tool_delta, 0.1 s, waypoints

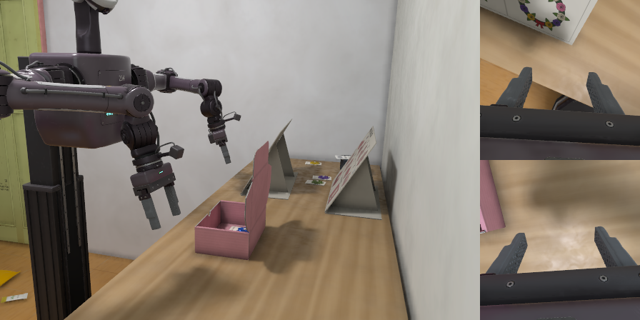R -170 352 901, 29 95 -10, -34 0 -94, 85. L -44 356 1556, 31 95 2, 7 -1 -100, 68. Base. Camera 503, 0 23 97, 100 -2 0

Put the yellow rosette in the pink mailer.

R500500500500500500500 L482441493504500487500 B500499500
